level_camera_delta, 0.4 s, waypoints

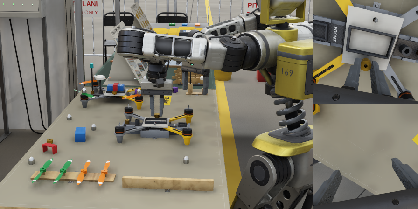R 156 525 2010, 0 100 1, -71 -1 70, 96. L 1 556 1789, 0 100 0, -99 0 10, 19. Base. Camera 619, 0 28 96, 100 0 0

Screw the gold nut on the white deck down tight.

R500500500 L500500500500502500510 B500500500
